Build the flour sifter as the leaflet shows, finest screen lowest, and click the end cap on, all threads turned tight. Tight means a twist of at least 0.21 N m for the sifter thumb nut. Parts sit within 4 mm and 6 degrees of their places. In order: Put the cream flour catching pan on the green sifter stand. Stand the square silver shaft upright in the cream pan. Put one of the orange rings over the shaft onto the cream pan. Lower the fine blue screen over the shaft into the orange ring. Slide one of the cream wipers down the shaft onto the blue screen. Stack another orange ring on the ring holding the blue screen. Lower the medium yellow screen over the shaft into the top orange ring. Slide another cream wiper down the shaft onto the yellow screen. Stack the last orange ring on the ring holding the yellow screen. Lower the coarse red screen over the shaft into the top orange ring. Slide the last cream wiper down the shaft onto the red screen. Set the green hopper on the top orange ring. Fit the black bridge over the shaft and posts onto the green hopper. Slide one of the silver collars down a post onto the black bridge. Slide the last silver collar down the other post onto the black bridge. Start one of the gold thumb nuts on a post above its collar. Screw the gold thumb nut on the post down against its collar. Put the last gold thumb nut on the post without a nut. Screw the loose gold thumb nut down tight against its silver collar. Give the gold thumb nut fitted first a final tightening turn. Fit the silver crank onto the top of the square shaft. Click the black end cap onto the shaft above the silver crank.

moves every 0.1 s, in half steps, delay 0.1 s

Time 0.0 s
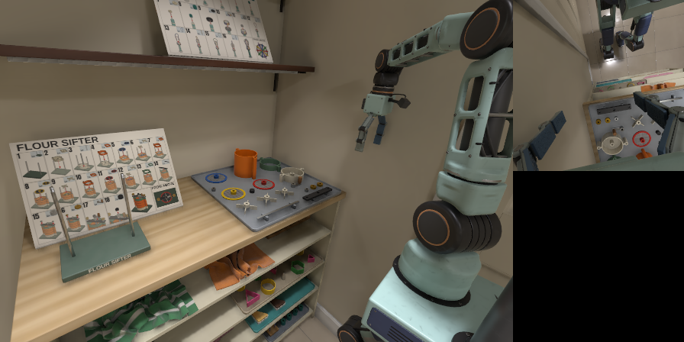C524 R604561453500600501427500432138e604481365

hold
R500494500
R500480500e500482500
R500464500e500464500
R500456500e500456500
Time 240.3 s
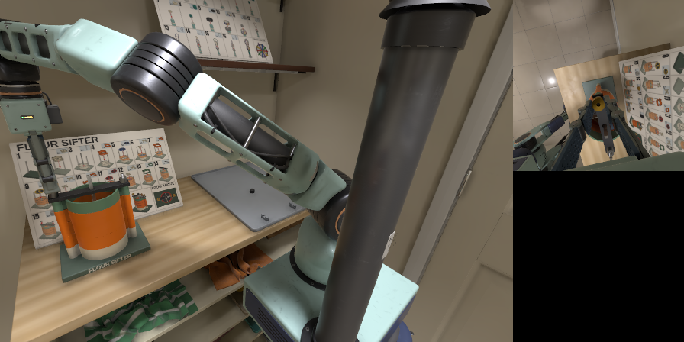C524 R386566370499600501441499581025e467508336

R500502502500602500500
R500502502500564500500
hold
hold
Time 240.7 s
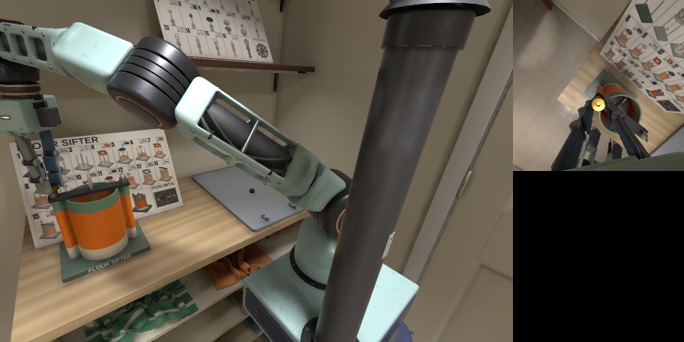C524 R386566370499600501496499600025e466509335

hold
R500502502500454500512e498500500
R500502502500410500500
R500502500500392500500
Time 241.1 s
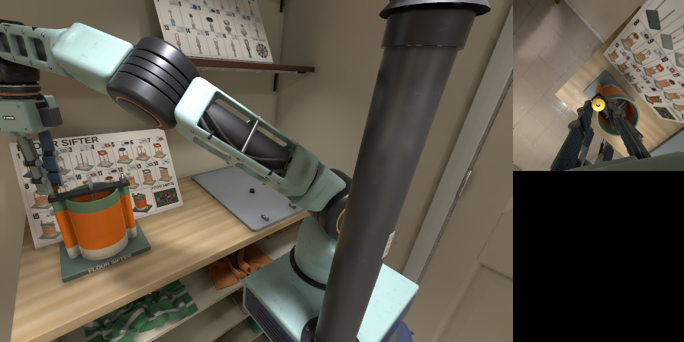C524 R386566371499600501474499597033e466509335

R500498500500392500500
R500498500500394500500
R500500500500392500500
R500500500500392500500e504494506
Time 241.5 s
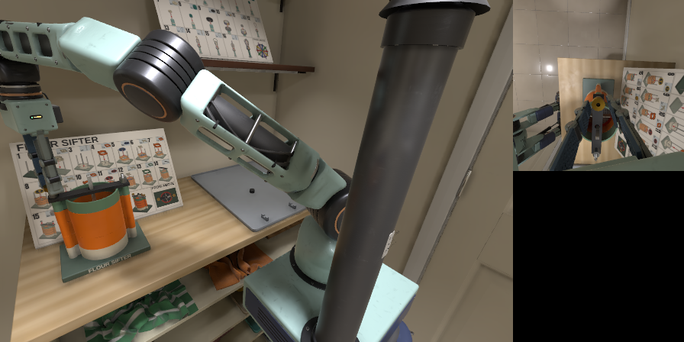C524 R386566371499600501408499538037e468506338

R500500500500392500500
R500500498500392500500
R500500500500392500500
R500500500500394500500
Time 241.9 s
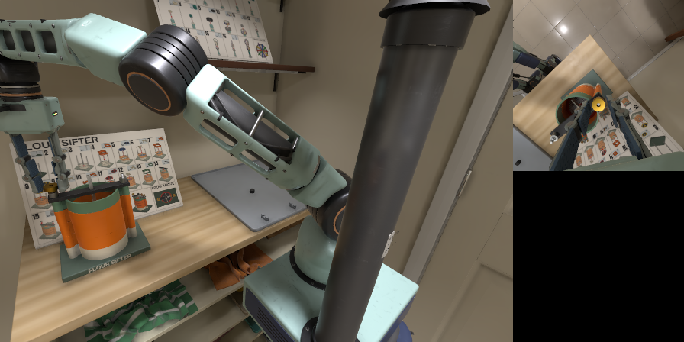C524 R386566371499600501409500458037e469504340

R500500500500394500500
R500498500500392500500e502496508
R500498500500392500500
R500502498500394500500
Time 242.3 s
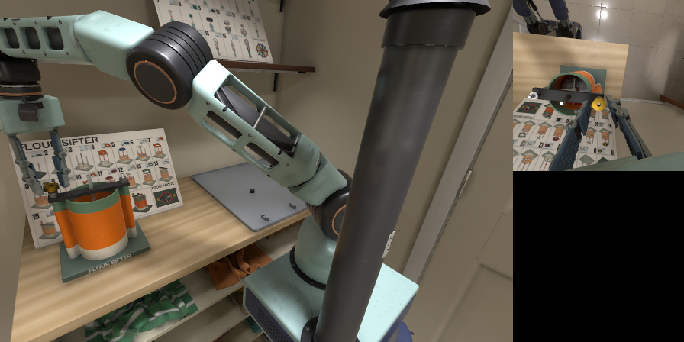C524 R386566371499600501458500409037e470503342

R500500500500394500500
R500500500500392500500
R500500500500392500500
R500500500500392500500
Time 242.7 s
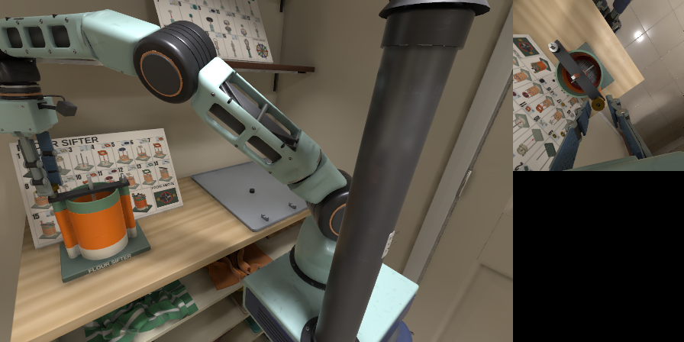C524 R386566370499600501537501407037e471501345

R500500500500394500500e502498508
R500500500502392500500
R500500498500392500500
R500498500500394500500
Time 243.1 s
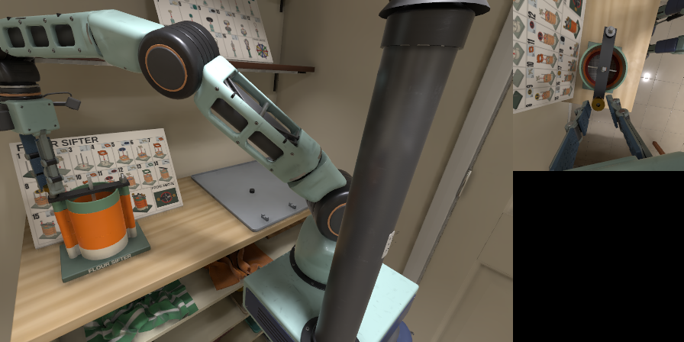C524 R386566370499600501593501463037e472501347

R500498502500392500500
R500500500500392500500
R500500500500394500500e502498508
R500500500500394500500
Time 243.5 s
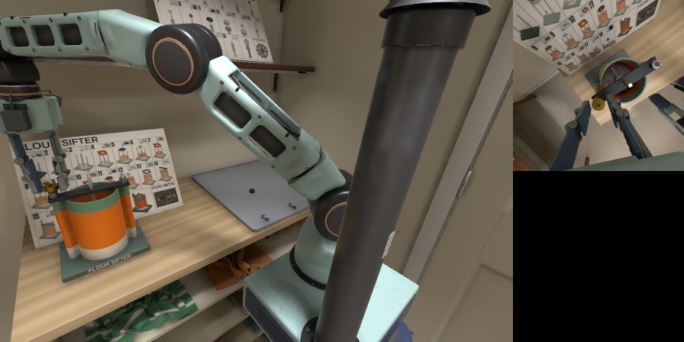C524 R386566371499600501590500543037e473500351

R500500498500408500463
R500500500500482500500
R500500500500564500500
R500500498500600500500
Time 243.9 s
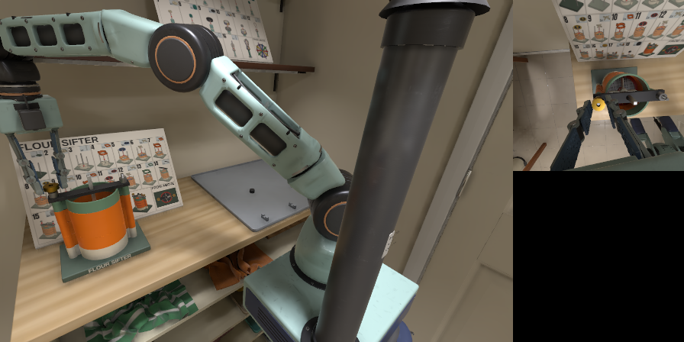C524 R386566371500600501571500571026e473499353

R500500500500608500500
R500502500500608500500e496504480
R500502500500608500500
R500502500500608500500
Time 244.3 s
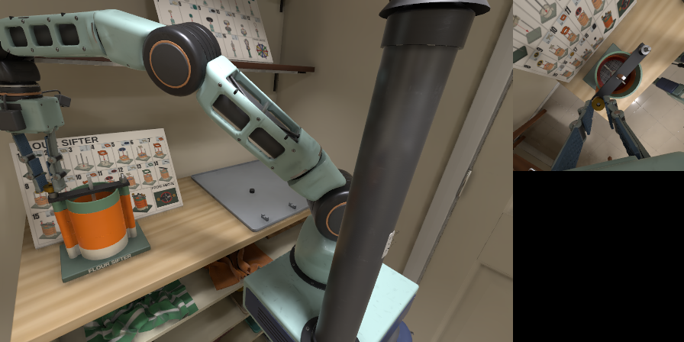C524 R386566371499600501600501498025e472500350

R500502500500608500500
R500502500500606500500
R500502500500608500500
R500502500500606500500e494506482
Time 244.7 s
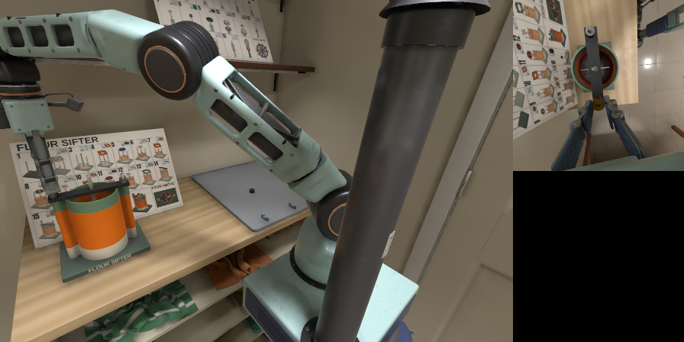C524 R386566371499600501567501425025e472501347

R500502500500606500500
R500502500500608500500
R500502500500608500500
R500502500500606500500
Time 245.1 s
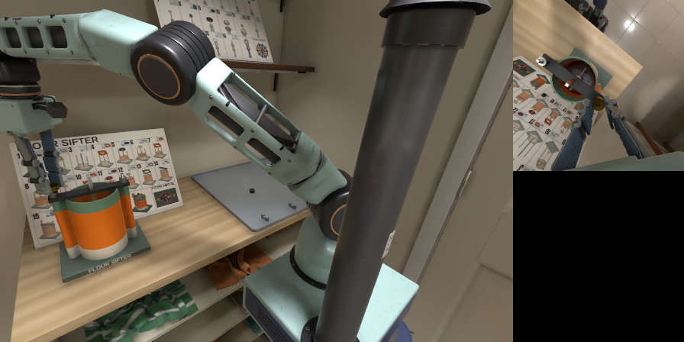C524 R386566371499600501481501402025e470502343

R500502500500606500500
R500502500500608500500e492512484
R500502500500608500500
R500502500500606500500
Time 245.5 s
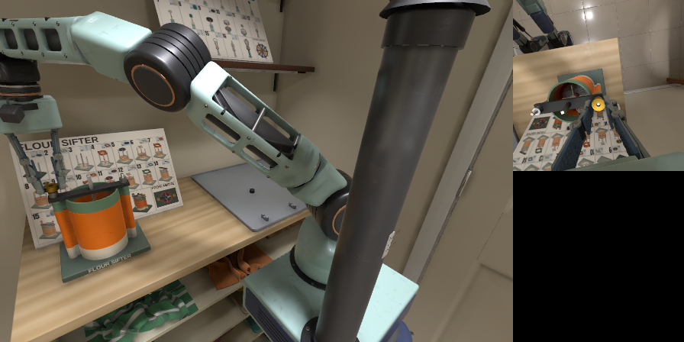C524 R386566371499600501422500438025e469504341

R500502500500606500500
R500502500500608500500
R500502500500608500500e492512486
R500502500500606500500
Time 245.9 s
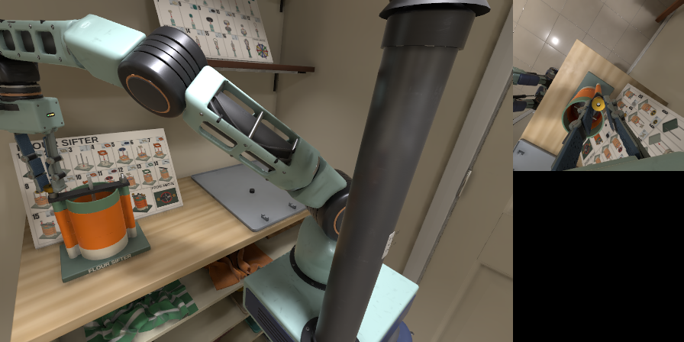C524 R386566371499600501401499515025e469505339

R500502500500606500500
R500502500500606500500
R500502500500608500500
R500502500500608500500e492512488
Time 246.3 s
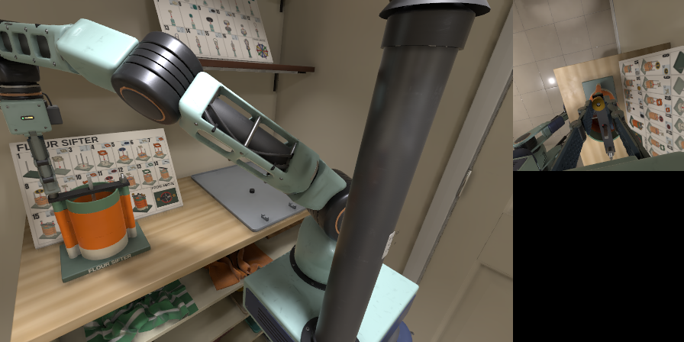C524 R386566370499600501442499582025e467507336

R500502502500600500500
R500502502500562500500
hold
hold
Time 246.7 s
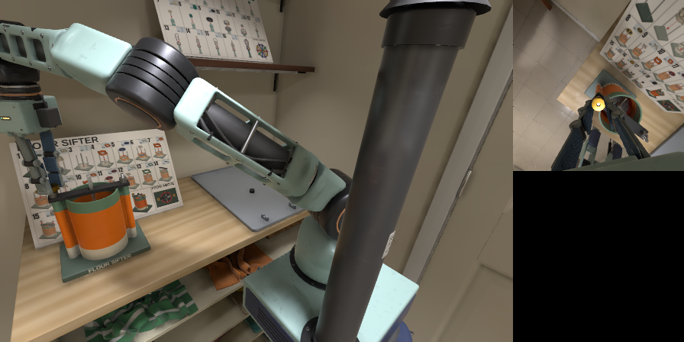C524 R387566370499600501497499600025e466509334

R500502502500500500500
R500502502500492500512
R500502502500456500500
R500502502500414500500
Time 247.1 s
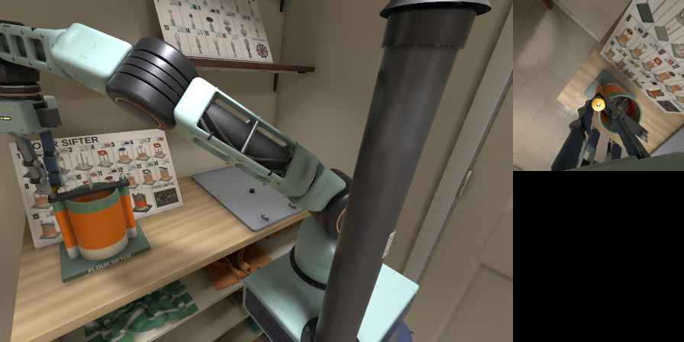C524 R387566370499600501490499600028e466509334

R500500500500396500500e502494506
R500498498500392500500
R498500498500392500500
R500498500500392500500
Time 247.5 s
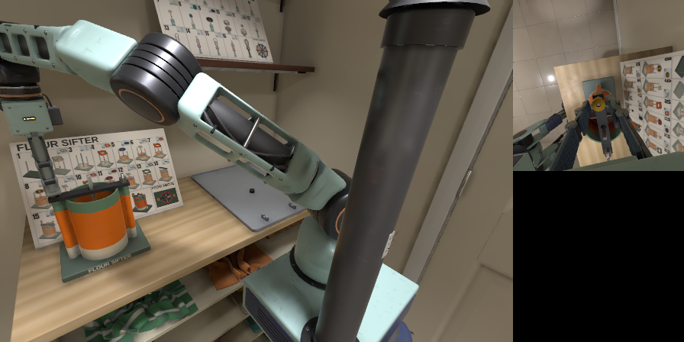C524 R386567370499600501423499564037e467508336

R500500500500392500500
R500500500500392500500e504492508
R500500500500392500500
R500500498500392500500
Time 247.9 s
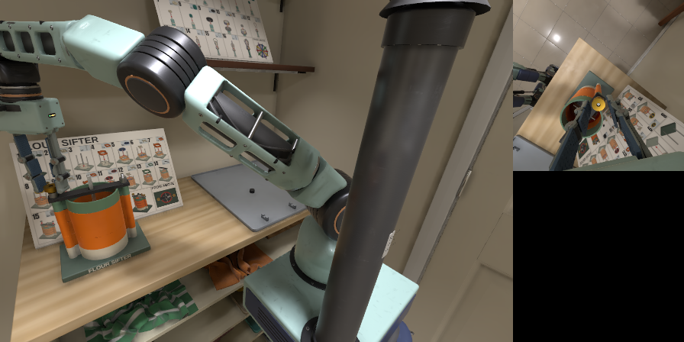C524 R386567370499600501402500478037e469505339

R500498500500392500500
R500500502500394500500
R500500500500392500500e502496510
R500500500500394500500
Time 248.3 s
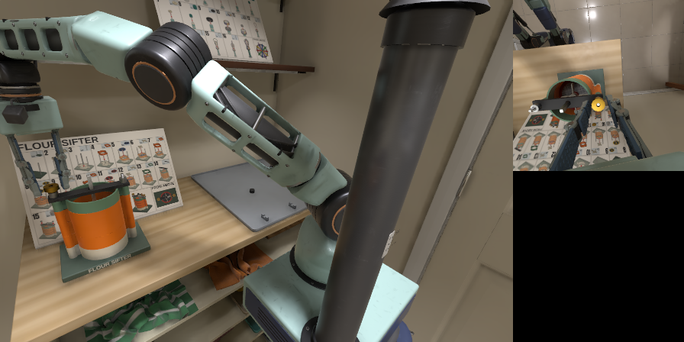C524 R386567371499600501441500419037e470503341

R500500498500394500500
R500500500500394500500
R500500500500392498500
R500498500500394500500
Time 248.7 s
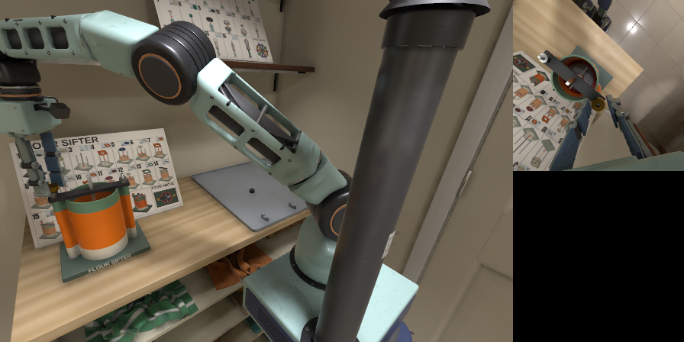C524 R386567371499600501518501402037e471502344

R500500500500394500500e504494506
R502498500500392500500
R500502498500392500500
R500500502500392500500
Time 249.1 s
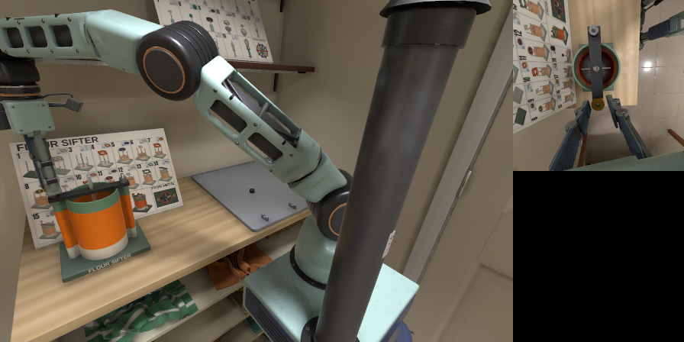C524 R386567370499600501589501454037e472500347

R500500500500394500500
R500500500500394500500
R500498500500392500500e504496508
R500498500500394500500
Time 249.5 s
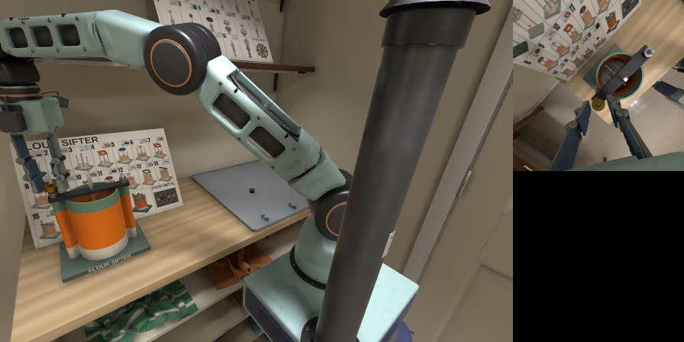C524 R386566371500600501594500533037e472500350

R500500498500394500500
R500500500500408500463
R500500500500484500500
R500502500500564500500
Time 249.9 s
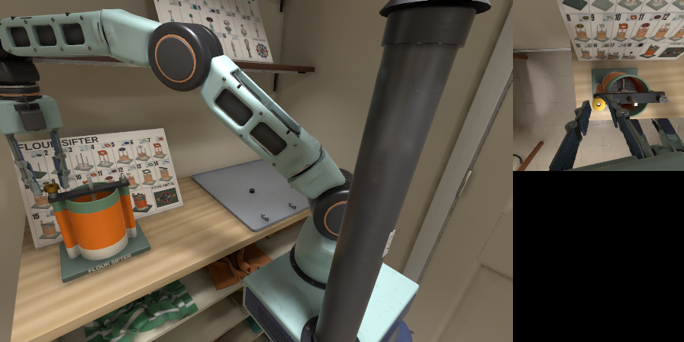C524 R386566371500600501565500576029e473499353

R500502500500602500500
R500502500500608500500e496504482
R500502500500606500500
R500502500500606500500
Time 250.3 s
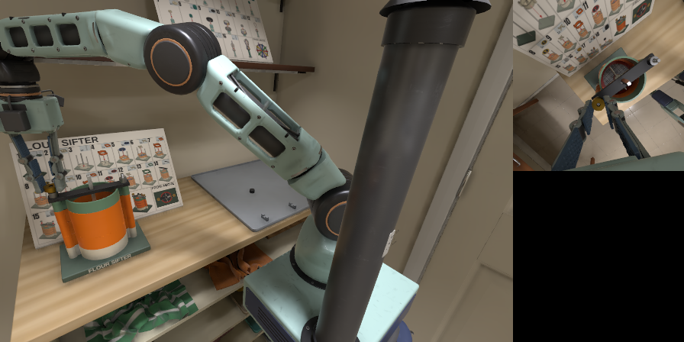C524 R386566371500600501598500518025e472500350

R500502500500608500500
R500502500500610500500
R500502500500608500500e496506480
R500502500500606500500
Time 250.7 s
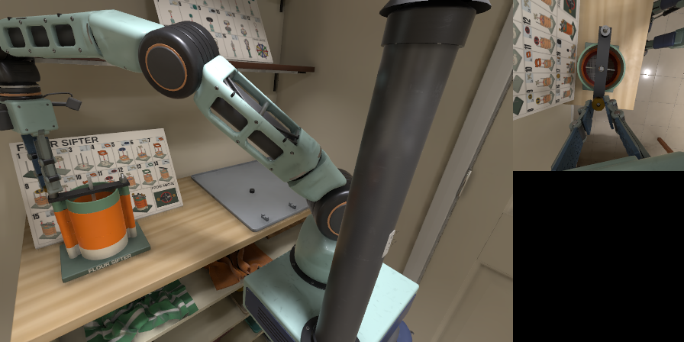C524 R386566371499600500580501440025e472500348

R500502500502606500500
R500502500502606500500
R500502500500608500500
R500502500500608500500
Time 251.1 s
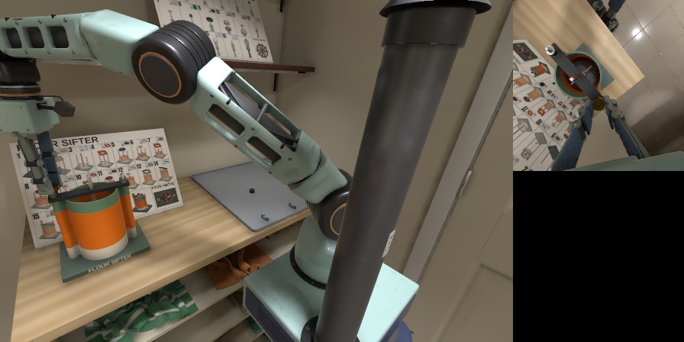C524 R386566371499600501512501401025e471502344

R500502500500608500500e494510482
R500502500500608500500
R500502500500606500500
R500502500500608500500
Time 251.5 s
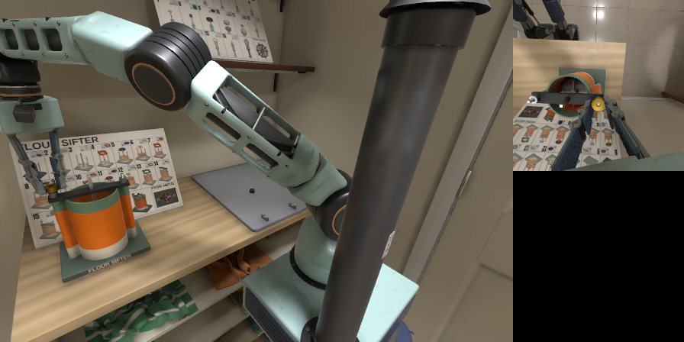C524 R386566371499600501436500424025e470503341

R500502500500608500500
R500502500500608500500
R500504500500608500500e492512484
R500504500500606500500
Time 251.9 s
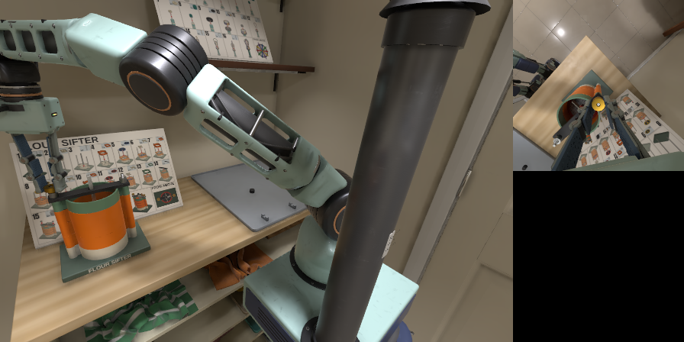C524 R386566371499600501400499505025e468505338

R500504500500606500500
R500504500500608500500
R500504500500608500500
R500504500500606500500e492514486
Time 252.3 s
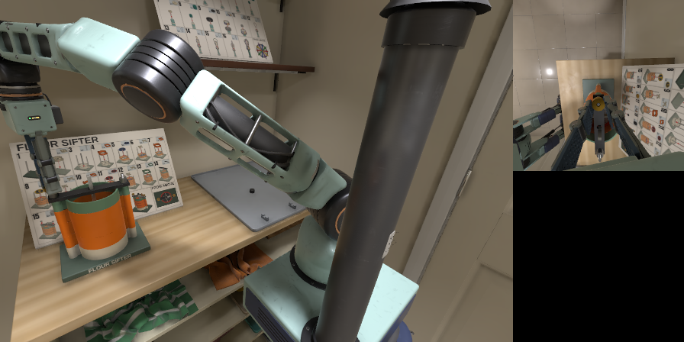C524 R386566370499600501427499569025e468507336

R500504502500608500500
R500504502500600500500
R500504502500562500500
hold
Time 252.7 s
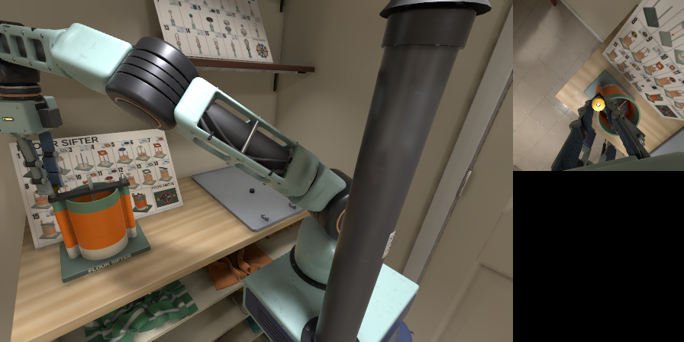C524 R386566370499600501496499600025e466509334

hold
hold
R500500500500500500500
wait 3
R500502502500454500512
